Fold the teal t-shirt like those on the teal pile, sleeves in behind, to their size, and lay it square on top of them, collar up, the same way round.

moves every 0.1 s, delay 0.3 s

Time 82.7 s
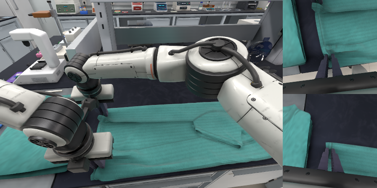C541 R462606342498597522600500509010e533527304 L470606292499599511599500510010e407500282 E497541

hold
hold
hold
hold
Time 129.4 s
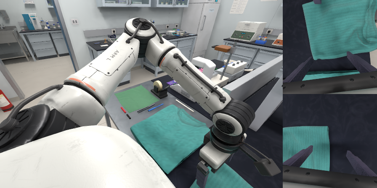C536 R598614266507598518555511417128e616527185 L553613314519598505427517434128e483516348 E550536

E373521
E399517
E432512
hold
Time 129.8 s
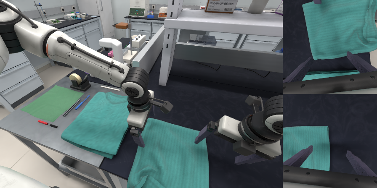C542 R560612316495598518594511467128e623525263 L496612328512598515481517403128e419515313 E514542

hold
hold
hold
hold
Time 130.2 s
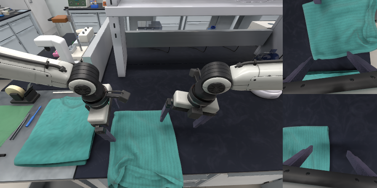C545 R540612327490598517599511489128e614525290 L474611324508598518504517402128e404514292 E500545

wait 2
B497500501
B489500501
B476500502
B464500503
B453500504
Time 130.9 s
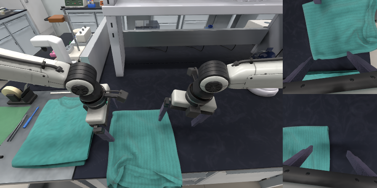C545 R540612327490598516599511490128e614525289 L474611324508598518505517402128e403514290 E500545

B445500505
B440500505
B438499505
B439499506
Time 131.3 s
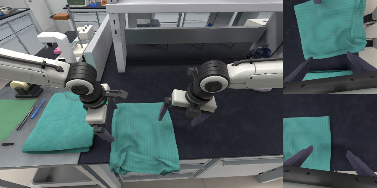C545 R540612327490598516599511490128e614525290 L474611324508598517505517402128e403514291 E500545

B442500506
B448500505
B457500503
B469500502
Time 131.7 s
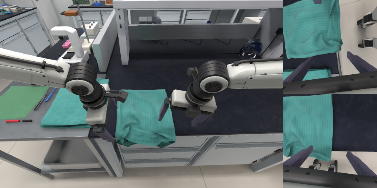C545 R540612328490598517599511490128e613525290 L474611324508598518505517402128e403514292 E500545

B481500502
hold
hold
hold
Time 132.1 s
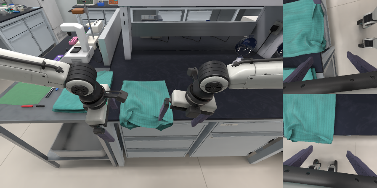C544 R540611328490598517599511490128e613525291 L474611324508598518505518402128e403514292 E500545

hold
hold
hold
hold
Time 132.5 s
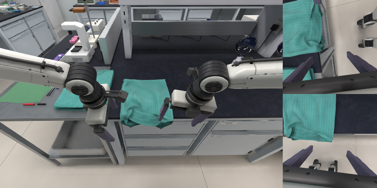C545 R540612327490598517599511490128e614525290 L474611324508598518505517402128e403514291 E500545

R500502500503496500494 L500502501503500500494
R500503500507492499500 L501503501506500499500
R500503500509491499500 L501504500508501499500
R500504500509490499500 L501504500508501499500
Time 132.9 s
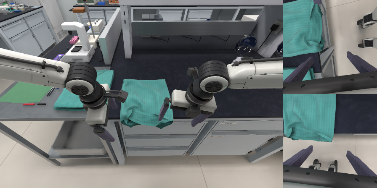C545 R540612328490598517599512490128e614525290 L474611324508598518505518402128e403514291 E500545

R501505500509490498500 L501504501508500499494
R500504501510490497494 L501504501509500499500
R500504501510490497500 L501505501509501499494
R500505500510489497494 L501505501509501499500
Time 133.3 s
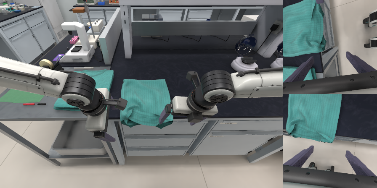C545 R540613328489595528599510507122e616526288 L474613325509595530504529404116e402515291 E500545

R500505500511489496500 L501505501509501499494
R500505500511489496494 L501505500509501499500
R500504500511489496500e502505499 L501505501509501499494e501510503
R500505500512489495494e501506500 L501505501510501499500
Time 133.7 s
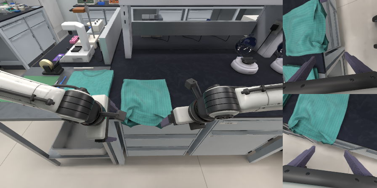C545 R540615328487590541597503524110e618529287 L475615325511590543504542409104e402519292 E500545

R500505501512489494500e499508501 L502505501510501499494e498521504
R500505500512489494494 L501505501510501499500e495528502
R500505500512489494500e502517499 L501505501510501498500e497528500
R500505500512490493500e504524497 L501505501511501498500e497528500
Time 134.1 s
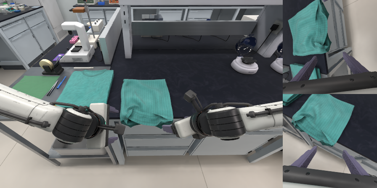C545 R540617328485583554591491539098e618532287 L475617325513583555503555417092e402525294 E500545

R500505501513490493500e503527495 L501505501511501499500e496532499
R499505501513490492500e504525495 L501505501510501499500e499528499
R500505500513490492500e504526493 L501505502510501499497e499527496
R500504501513491492497e503525492 L502505502511501499497e497532494
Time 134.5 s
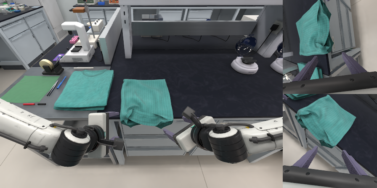C545 R540620328483573566582474550092e620541286 L476619326515573567503568426092e400538293 E500545

R500505500513491491497e502525491 L501506501511501500497e496533493
R500505500513491490500e501523492 L501505501511502500500e497531490
R501506501513492490500e500521493 L502505501511502499500e496529489
R500505501513492490500e500520492 L502505501510501499500e496528488
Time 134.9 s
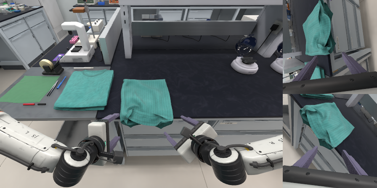C545 R539622328481561577570453555090e621552283 L476622326517561577503578438092e399551291 E500545

R499505500513492490500e500520491 L501505501510501499500e497527486
R500505500513493490500e500520490 L501505501510501499500e497524486
R500505500513494490500e499519490 L501505501510501500500e499521490
R500505501513494490500e499518491 L501505501510502500500e501519490
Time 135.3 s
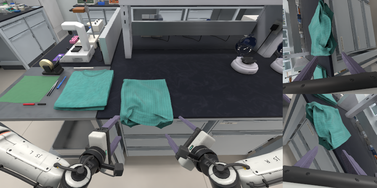C545 R540625328479547586552431550089e621561279 L477624327519546587502588453089e397564286 E500545

R500505501512495490500e497515494 L501505501510502500500e500518489
R500504500512495490500e496514494 L501505501510501499500e502516491
R500504500512496489500e497514493 L501505500509501499500
R500505500512496489500e495514495 L502505500509502500500
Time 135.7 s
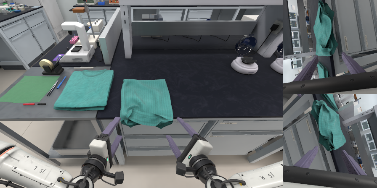C545 R540626329477534591538417540089e620568276 L478626327521534592501594465089e397572281 E500545

R500505500511496490500e494511499 L502505501509502500500
R500505500511497491500 L501505501509501500500e504513493
R500504500511497491500e494511497 L500504501508501500500e502514490
R500504500510498490500e496513492 L500504501508501500500e503512491
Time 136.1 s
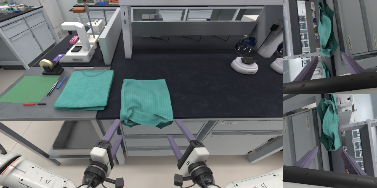C545 R539629329475521595521406526089e618574274 L478628328523520595501598479089e400578280 E500545

R500504500510499490500 L501504501508501500500e505511495
R500503500509499492500 L501503500507501500500
R500502500505499495500 L501503500
hold
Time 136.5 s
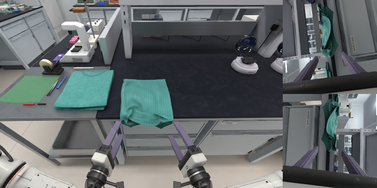C545 R540630329474508596506401510089e615580272 L478630328524508597500600492089e402583276 E500545

L500500500
hold
hold
hold
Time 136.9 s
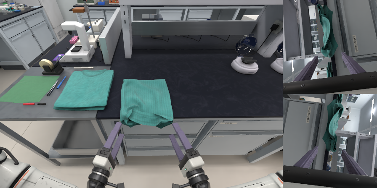C545 R539631329473503596500400504089e615581272 L479631328525503597500600496089e403584276 E500545

hold
R501500501
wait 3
R499500504 L501500504
R498500508 L503500507
R496500511 L504500510
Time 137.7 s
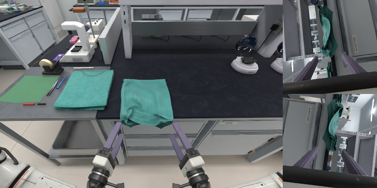C545 R540631329473504596500400504089e615580272 L479631328525504597500600496089e403584276 E500545

R496500512 L504499512
R495499513 L504499513
R495499514 L505499514
R496500514 L505500514
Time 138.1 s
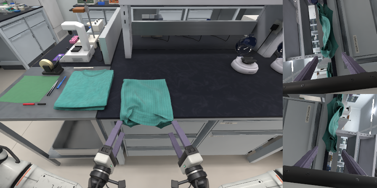C545 R539631333474503596500400504089e614580274 L480631332525504597500600496089e404584277 E500545

R496500514 L505500513
R495499514 L505500513
R495499513e494497508 L504499512e506497507
R497500510 L503499510
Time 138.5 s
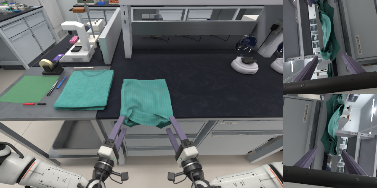C545 R537631339474503596500400504089e612580276 L482631338525503597500600496089e405583279 E500545

R498500508 L503500508
R498500505 L502500504
hold
L500500500
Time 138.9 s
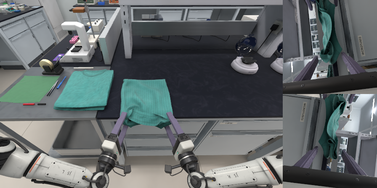C545 R535631344474504596500400504089e610580278 L484631343525503597500600496089e407582281 E500545

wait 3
R500499500500500500494 L500500500500500500494
L500499500
R500499501 L500499501
R500499501 L500499501
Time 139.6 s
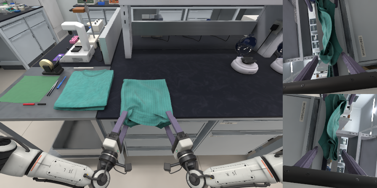C545 R534631345474504596500400504089e610580279 L484630343525504597500600496089e407582281 E500545

R500499501 L500499501500500500494
R500499501500500500494 L500498500500500500494
R500499500 L500499500500500500494
R500499500500500500494 L500500500500500500494
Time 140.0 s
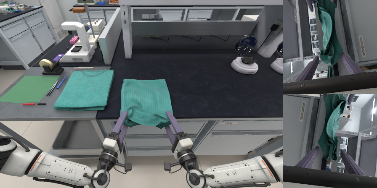C545 R534630345474504596500400504083e610579279 L484630344525504597500600496079e407582281 E500545

R500500500 L500500500500500500494
R500500500500500500494 L500500500500500500494
L500500500500500500494
R500500500500500500494 L500500500500500500494
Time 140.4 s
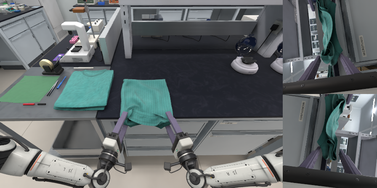C545 R534630345474504596500400504071e610579279 L484630344525504597500600496067e407582281 E500545

L500500500500500500494
R500500500500500500494 L500500500500500500494
L500500500500500500494
R500500500500500500494 L500500500500500500494
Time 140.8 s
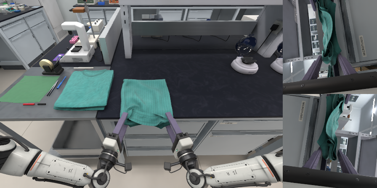C545 R534630345474503596500400504059e610579279 L484630344525504597500600496055e407582281 E500545

L500500500500500500494
R500500500500500500494 L500500500500500500494
L500500500500500500494
R500500500500500500494 L500500500500500500494
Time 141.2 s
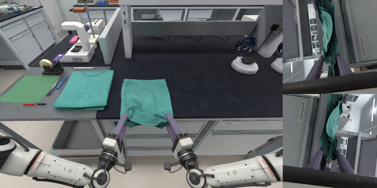C545 R534630345474503596500400504047e610579279 L484630344525504597500600496043e407582281 E500545

L500500500500500500494
R500500500500500500494 L500500500500500500494
L500500500500500500494
R500500500500500500494 L500500500500500500494
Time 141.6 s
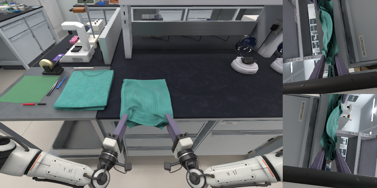C545 R534630345474503596500400504035e610579279 L484630344525504597500600496031e407582281 E500545

L500500500500500500494
R500500500500500500494 L500500500500500500494
L500500500500500500494
R500501500500500500494 L500500500500500500494
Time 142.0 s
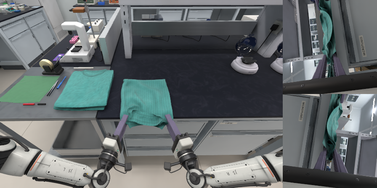C545 R534630345474503596500400504023e610579279 L484630344525504597500600496019e407582281 E500545

L500500500500500500495
R499500500500500500496
L500500500500500500497
R500500500500500500497
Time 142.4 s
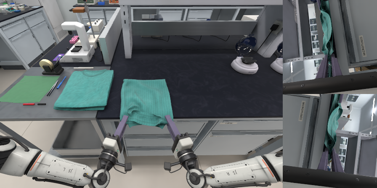C545 R535630345474503596500400504012e610579279 L484630344525504597500600496009e407582281 E500545

hold
hold
L500500500500500500497
L500500500500500500504
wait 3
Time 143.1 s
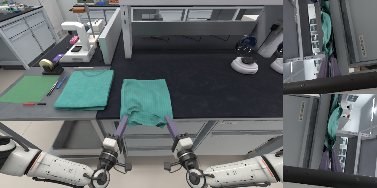C545 R534630345474503596500400503008e610579279 L484630344525504597500600496008e407582281 E500545

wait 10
R500495500499500500500 L500495501
R500490501498500500500 L500489501499500500500
R500486502497500500500 L500486502497500500500
R500485503497500500500 L500486503497500500500
R500485504497500500500 L500485503497500500500
R500484504497500500500 L499484504497500500500e493486505
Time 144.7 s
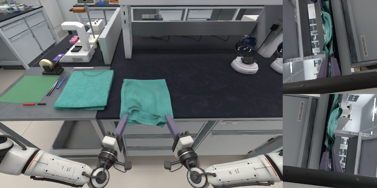C545 R534626345474506596500400506008e612577279 L484626344525506597500600494008e405580282 E500545

R500482504496499500500 L500483505496500500500
R500482505496499500500e508483503 L500483505496500500500
R500482506496500500500e507483504 L500482506495500500500
R500481507495501500500e507483503 L500480507495500500500
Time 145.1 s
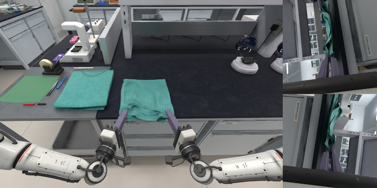C545 R534619347473512596500401512008e616571279 L484619346525511596500599488008e402574284 E500545

R500479508494500500500 L500479508494500500500
R500478509493500500500 L500478509493500500500
R500477511493500500500 L500477510493500500500
R499476511493500500500 L499476511493500500500
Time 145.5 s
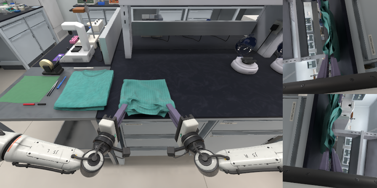C545 R534610351473520594500402521008e619564280 L484610350525520595500598479008e398567285 E500545

R499476511493500500500 L499476511493500500500
R499476511492500500500e503474505 L499476511492500500500e496472506
R500476511492500500500e502473505 L499476511492500500500
R499475511493500500500e502474504 L500475511492500500500
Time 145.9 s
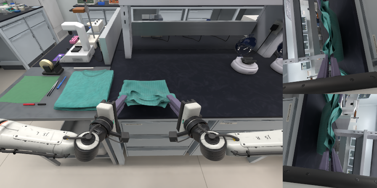C545 R534600355473529592500405530008e621554281 L483600354525529592501595470008e395557287 E500545

R500475512493500500500 L499475512493500500500
R500475513492500500500 L499475513493500501500
R499475513492500500500 L499475513492500501500
R498475512492500500500 L499474512492500500500
